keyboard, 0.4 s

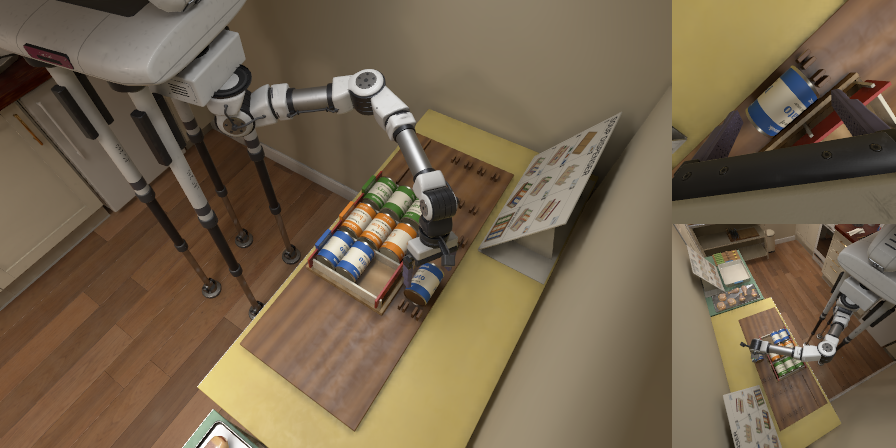R 169 981 494, -2 97 -25, -90 -12 -42, 110. Base. Camera 1093, -5 83 55, 100 6 0

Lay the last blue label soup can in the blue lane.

> f6 i7 q14 j1
